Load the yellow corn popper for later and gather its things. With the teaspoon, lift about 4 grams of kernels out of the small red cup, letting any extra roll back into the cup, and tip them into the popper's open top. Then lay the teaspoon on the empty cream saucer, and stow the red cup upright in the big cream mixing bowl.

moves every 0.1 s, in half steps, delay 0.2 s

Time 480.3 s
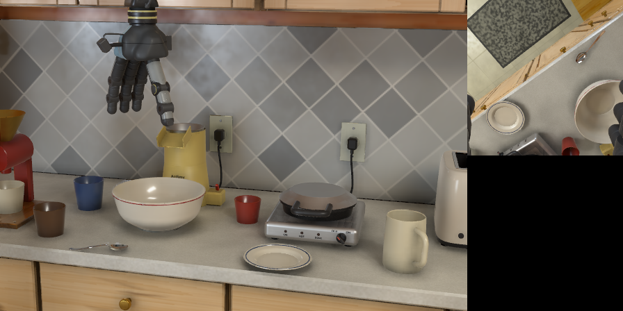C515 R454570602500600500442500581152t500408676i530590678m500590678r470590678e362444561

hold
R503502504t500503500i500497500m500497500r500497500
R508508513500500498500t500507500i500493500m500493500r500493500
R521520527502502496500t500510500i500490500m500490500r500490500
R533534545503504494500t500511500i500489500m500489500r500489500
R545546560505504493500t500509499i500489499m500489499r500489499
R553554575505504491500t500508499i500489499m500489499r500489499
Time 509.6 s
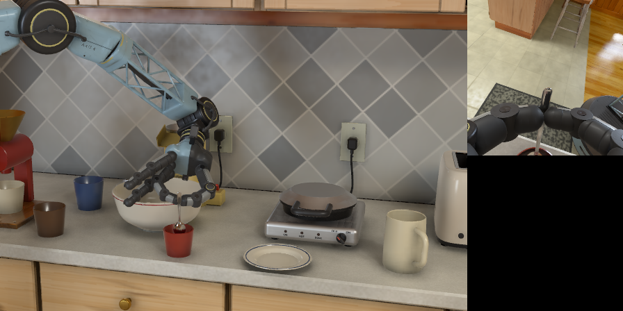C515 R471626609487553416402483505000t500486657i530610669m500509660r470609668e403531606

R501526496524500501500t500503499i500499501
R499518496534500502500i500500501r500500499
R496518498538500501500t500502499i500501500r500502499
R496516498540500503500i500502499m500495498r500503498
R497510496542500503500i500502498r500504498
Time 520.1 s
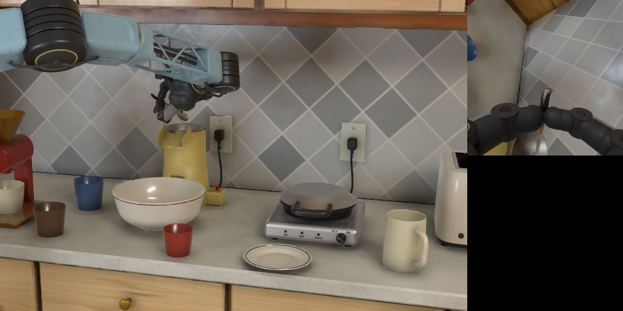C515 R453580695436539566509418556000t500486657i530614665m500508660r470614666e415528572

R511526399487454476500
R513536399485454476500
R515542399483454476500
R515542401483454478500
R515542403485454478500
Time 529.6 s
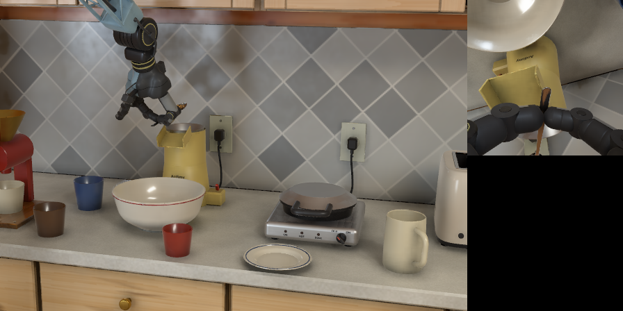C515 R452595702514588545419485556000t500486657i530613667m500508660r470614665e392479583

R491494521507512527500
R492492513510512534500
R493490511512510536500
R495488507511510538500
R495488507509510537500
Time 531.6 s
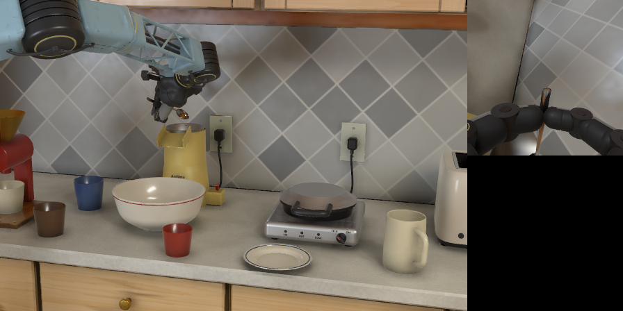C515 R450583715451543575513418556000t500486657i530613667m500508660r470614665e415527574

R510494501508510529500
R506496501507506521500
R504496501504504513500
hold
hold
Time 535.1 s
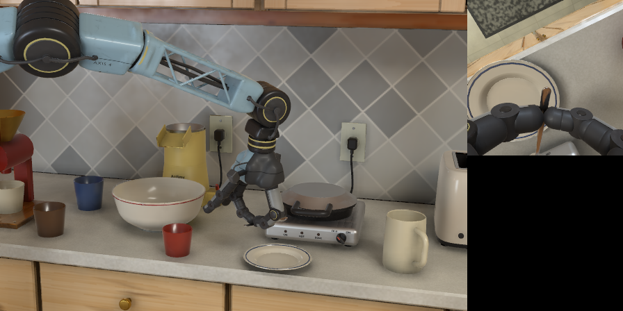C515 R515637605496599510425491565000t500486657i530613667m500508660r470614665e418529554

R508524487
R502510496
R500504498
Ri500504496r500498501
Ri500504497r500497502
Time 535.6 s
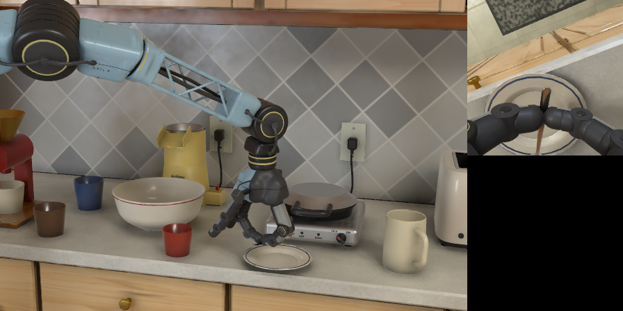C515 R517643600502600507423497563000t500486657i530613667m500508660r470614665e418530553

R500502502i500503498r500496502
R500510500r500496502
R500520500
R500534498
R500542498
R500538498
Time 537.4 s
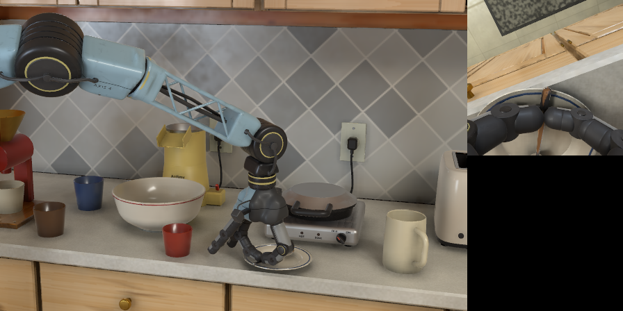C515 R517653600502600507423497563000t500486657i530616665m500509660r470608669e419537554

Rt500498500m500502500
Rt500496500m500504500
Rt500492500i500503498m500510500r500505497
Rt500492501i500506495m500510501r500510494
Rt500495501r500510493
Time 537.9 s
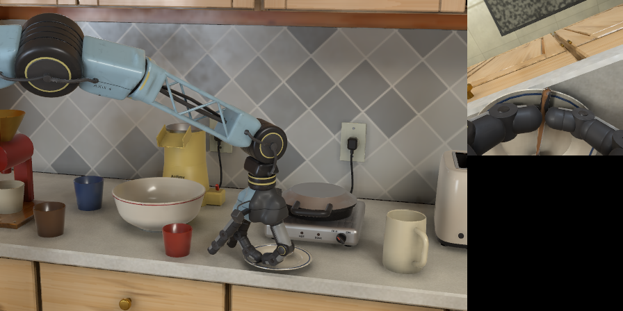C515 R517654600502600507423497563005t500483657i530616665m500512659r470609668e419538554

Rr500510492
Ri500505496m500501500r500507494
R500496500500498500500i500504496
R498484502498494500500
R491468505498488500500i500502498r500502499
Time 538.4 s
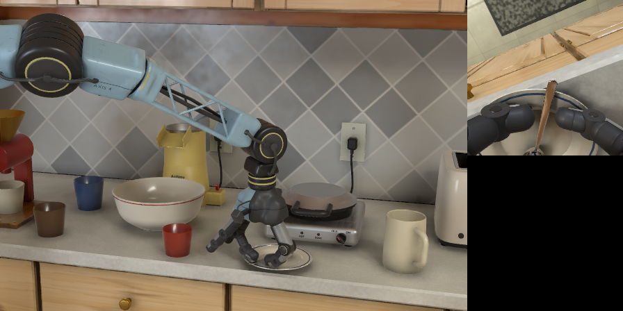C515 R517653600502600507423497563020t500477658i530622660m500520660r470622659e419538554

R470446514498480500500e494440481
R449430524498474500500i500501499
R427420533496474499500
R412420541496476501500
R406424544496476501500
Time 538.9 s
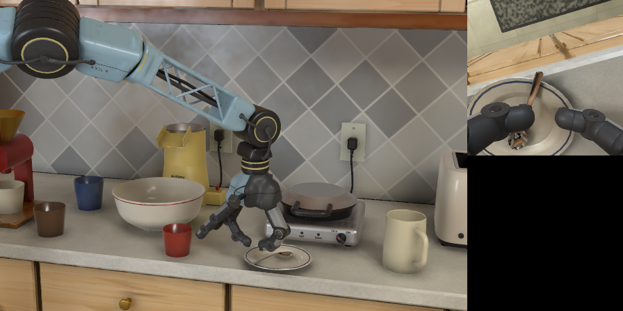C515 R510642603502600505414499551020t500477658i530624657m500520660r470625657e416520550

R412430539498478502500
R434446528498484502500
R457466519500490502500
R481486510
hold
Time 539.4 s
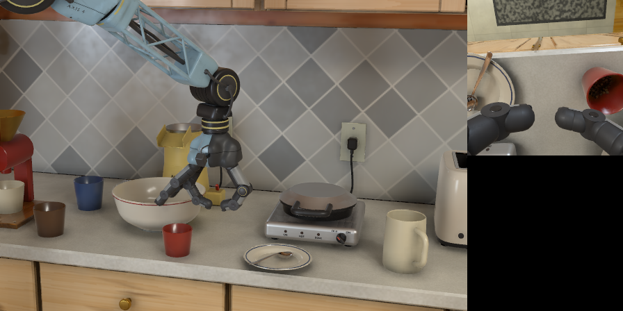C515 R490625612502600503406501535020t500477658i530624657m500520660r470625657e409498549

R500500500500500502500
hold
Rm500501500
Rt500492508i500496504m500508507r500495504
Rt500473519i500485512m500530518r500485512
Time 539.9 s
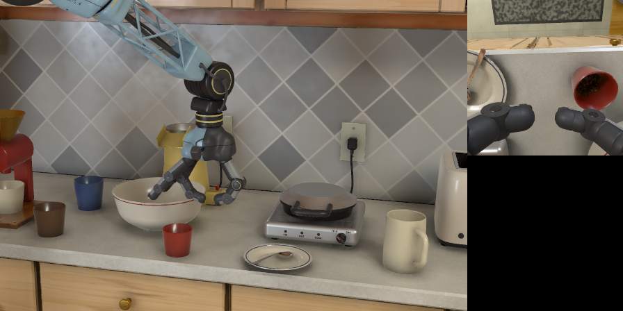C515 R488624613501600503406500534020t500477658i530624657m500520660r470625657e409498549

Rt500447521i500473518m500548520r500476517
Rt500440512i500474517m500556512r500473517
Rt500455502i500478511m500539502r500479511
Rr500487506
Rt500488496m500512497r500494502
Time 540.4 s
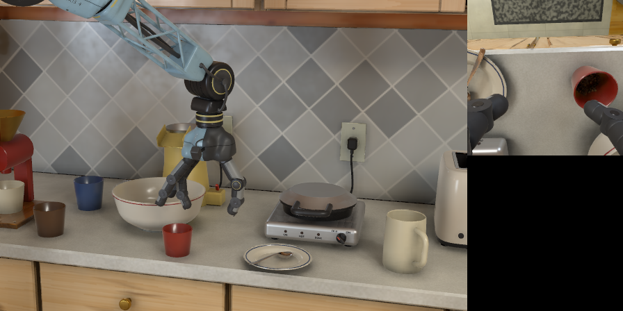C515 R488624613501600503406500534124t500426681i530600674m500573682r470600675e409498549

hold
Rt500498499i500498500m500501499r500497500
R496500501500498500500t500503499i500495500m500494499r500494500
R489502505500496500500t500507500i500492500m500490500r500492500
R479506509500492500500t500510500i500490500m500489500r500490500
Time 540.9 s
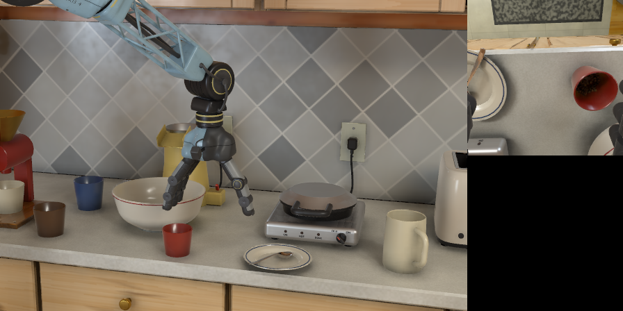C515 R488624613501600503406500534152t500409676i530589678m500588678r470589678e409498549

R470510514498490500500t500510500i500490500m500489500r500490500
R459512519498486500500t500509500i500489500m500489500r500489500
R453514522498484502500t500507500i500489500m500489500r500489500
R451514524498484502500t500506500i500489500m500496500r500489500
R451514522498484500500t500506499i500496500m500496500r500496500e495492505
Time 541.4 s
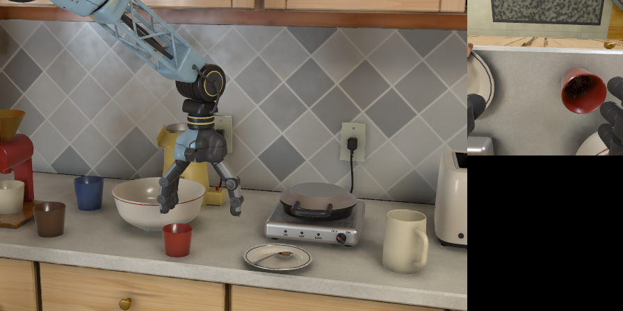C515 R481626617500600502403500525125t500423677i530574678m500571678r470574678e408495551

R457514521498486500500t500507499i500496500m500497500r500496500
R464512515498488500500t500502500i500500499m500500499r500500499
R474508511500492500500i500497500m500497500r500497500
R483506508500494502500t500499500i500499500m500499500r500499500
Rt500503499i500499500r500498500
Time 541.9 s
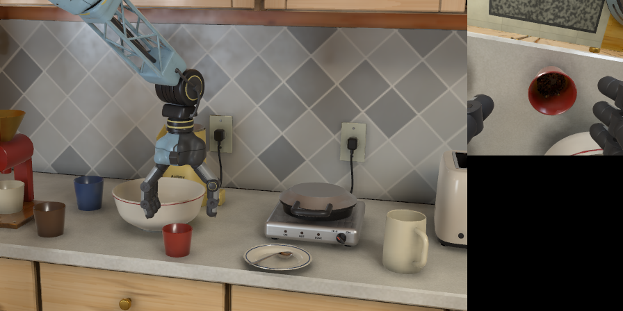C515 R471630621501600500401501513113t500429676i530566678m500566678r470566678e407493552

Rt500503500i500499500m500499500
Rt500508500i500496500m500496500r500496500
Rt500503500i500499500m500499500r500499500
R498500500t500504500i500498500m500498500r500498500
R498510500t500501500i500498500m500498500r500497500
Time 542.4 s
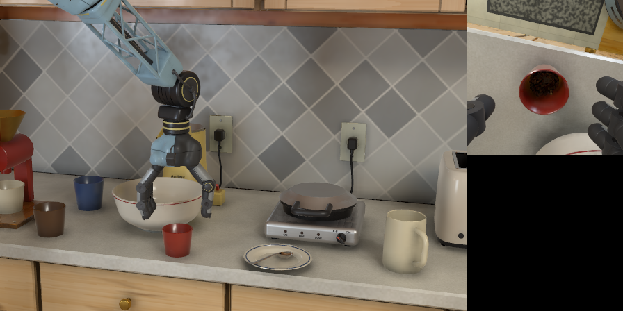C515 R469630622500600500401500511107t500433676i530563678m500563678r470563678e407493552

R498522500t500503500i500495500m500495500r500495500
R498538498t500504500i500495500m500495500r500495500
R500548498t500504500i500495500m500495500r500495500
R500550498t500504500i500495500m500495500r500495500
R500546500t500503500i500495500m500495500r500495500
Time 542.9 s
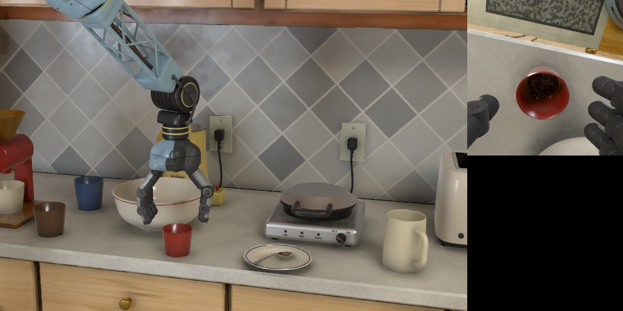C515 R469636622499600500401499511098t500437676i530558678m500558678r470558678e409497554

R500534502t500503500i500495500m500495500r500495500
R500522502500500498500t500504500i500495500m500495500r500495500
R498510500t500504500i500495500m500495500r500495500
Rt500504500i500495500m500495500r500495500
R500500500t500504500i500495500m500495500r500495500
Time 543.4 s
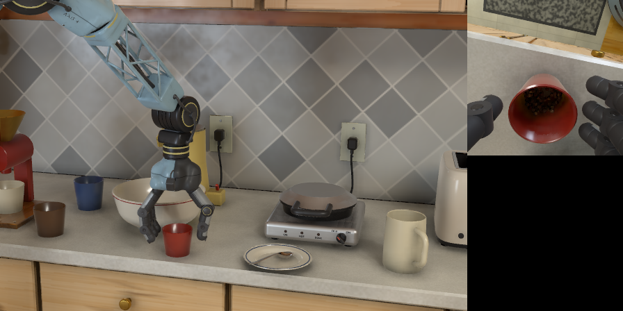C515 R469645622500600500401500511087t500441676i530552678m500552678r470551678e410502555

Rt500504500i500495500m500495500r500495500
Rt500504500i500495500m500495500r500495500
Rt500505500i500495500m500495500r500495500
Rt500505500i500495500m500495500r500495500
Rt500505500i500495500m500495500r500495500
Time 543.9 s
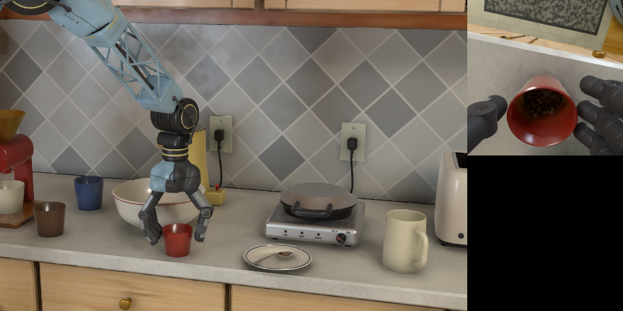C515 R469645622500600500401500511076t500446676i530545678m500545678r470544678e410502555

Rt500505500i500495500m500495500r500495500
Rt500505500i500495500m500495500r500495500
Rt500505500i500495500m500495500r500495500
Rt500499500i500495500m500501500r500495500
Rt500499500i500495500r500495500
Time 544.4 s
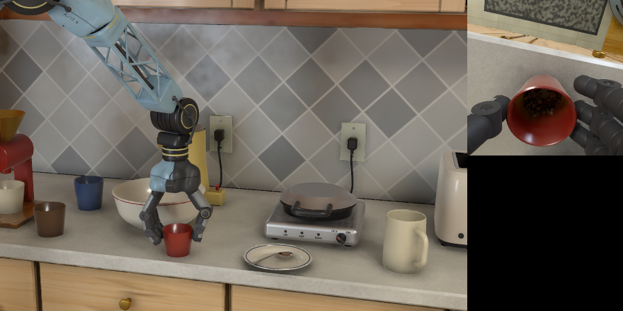C515 R469645622500600500401500511065t500451676i530538678m500540678r470538678e410502555

Ri500495500r500495500
Ri500495500m500499500r500495500
Ri500495500m500499500r500495500
R500498500i500495500r500495500
R500490500i500495500r500495500
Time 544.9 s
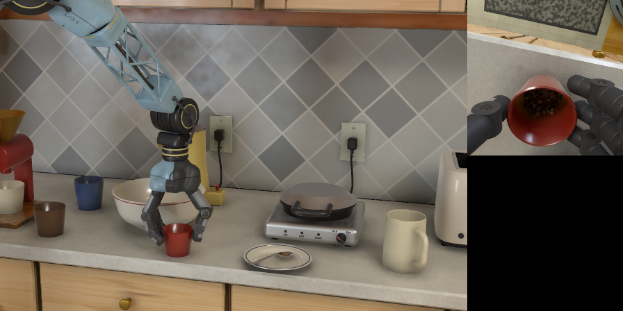C515 R469645622500600500401500511067t500451676i530531678m500541678r470531678e410502555

R500478500i500495500r500495500
R500458500i500495500r500501500
R498440500i500499500r500499500
R497422508t500506499i500499499m500497499r500497499
R494416517t500510498i500497498m500495499r500494498
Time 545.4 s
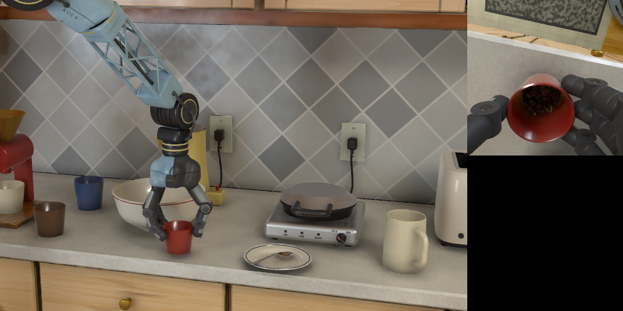C515 R469639622500600500401500511067t500450676i530525678m500540678r470527678e408497554

R491420537t500514498i500495498m500493499r500493498
R485432553
R479448572i500494499m500493499r500493499e489486535
R475460587
R471476597r500493498
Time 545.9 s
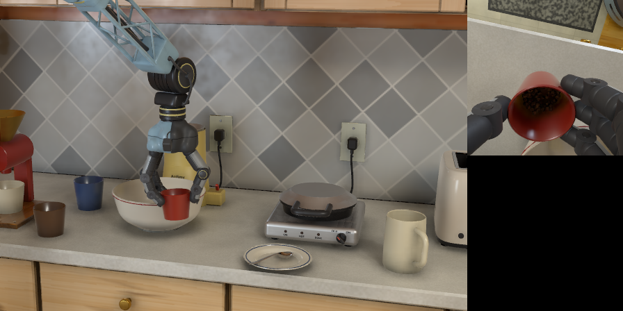C515 R466621630500600500401500511064t500452676i530525678m500540678r470526678e403487558

R471486601
R469500601
R469510597
R472522589
R476530578
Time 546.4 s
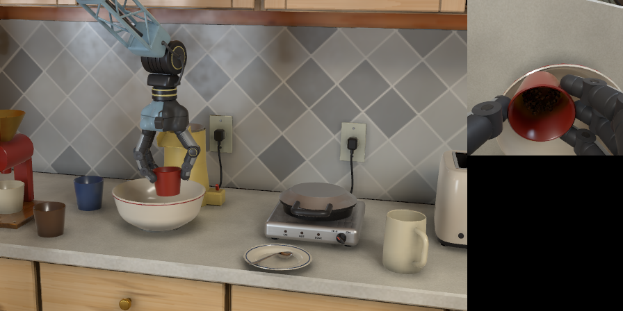C515 R459616655500600500401500511064t500452676i530525678m500539678r470526678e402491574

R482530558
R487528541
R495520524
R497516510
hold
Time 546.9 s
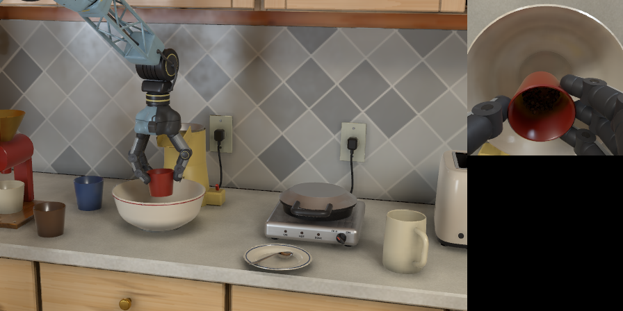C515 R454624671500600500401500511064t500452676i530525678m500539678r470526678e402498586

hold
hold
R500500500
hold
hold
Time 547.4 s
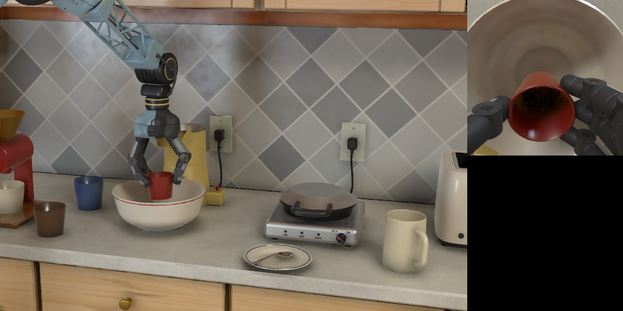C515 R454625672500600500401500511064t500452676i530525678m500539678r470526678e402498586

R498508500
R498522498
R498544498
R500556498
R498562498e515540506
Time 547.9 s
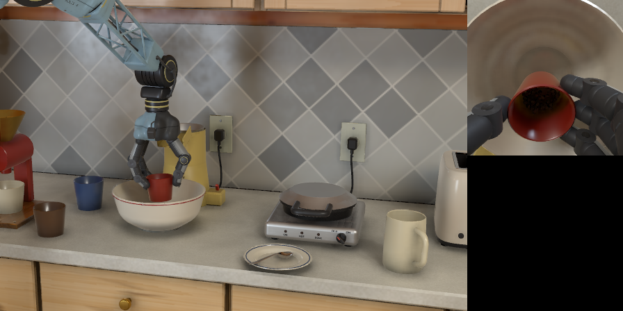C515 R454628671500600500401500511064t500452676i530525678m500539678r470526678e403501587

R498556498
R498542498
R500528500
R498516500
R498512498
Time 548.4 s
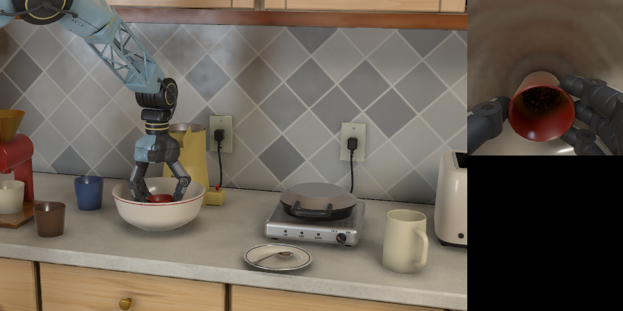C515 R454642671500600500401500511064t500452676i530525678m500539678r470525678e405509588

hold
hold
hold
hold
hold
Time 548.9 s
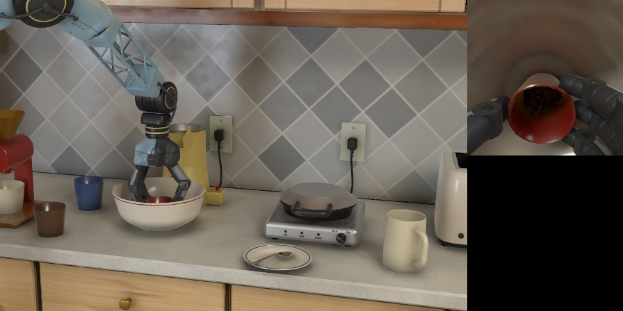C515 R454643671500600500401500511064t500452676i530524678m500539678r470524677e405509588

Rt500506500i500497500m500496500r500498500
R500504500t500501500i500499500m500499500r500499500
Rt500499500i500501500m500501500r500501500
hold
Rt500499500i500502500m500501500r500502500
Rt500499500i500502500m500502500
R498494500t500495500i500506500m500505500r500506500
R498484500t500491500i500515500m500509500r500515500
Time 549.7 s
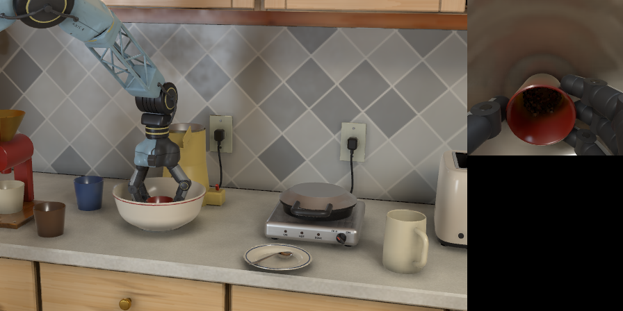C515 R454643671500600500401500511067t500450676i530526678m500540678r470526677e406509589

R500464500t500489500i500519500m500511500r500521500
R500444498t500491500i500520500m500510500r500521500
R500418498t500495500i500515500m500506500r500515500
R500400500t500499500m500502500
R500392500t500501500i500505500
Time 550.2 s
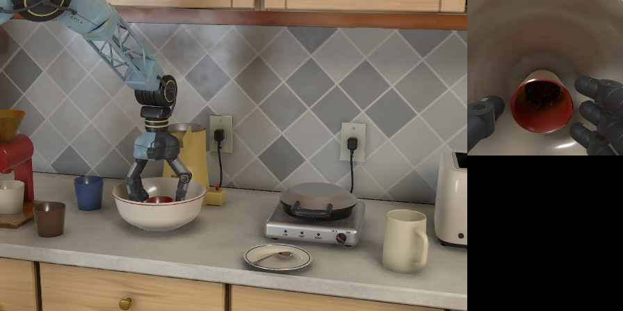C515 R454635671500600500401500511089t500440676i530546678m500552678r470547678e404502586

R500396500t500502500
R500418500t500503500
R500446500t500503500
R500476500t500503500
R500492500t500503500
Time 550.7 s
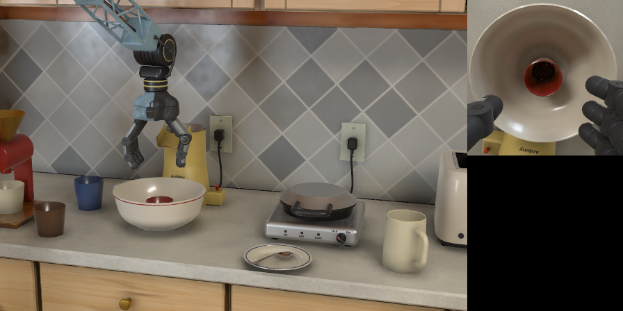C515 R454611671501600500401501511089t500441676i530553678m500553678r470553678e399489583

Rt500503500
hold
hold
hold
hold
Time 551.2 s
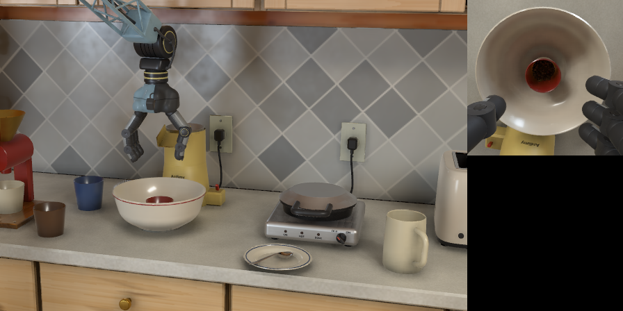C515 R454609671500600500401500511086t500444676i530553678m500553678r470553678e399489583

hold
hold
hold
hold
hold
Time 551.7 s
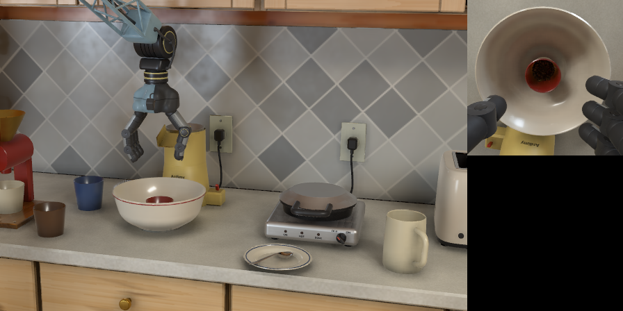C515 R454609671500600500401500511085t500444676i530553678m500553678r470553678e399489583

done
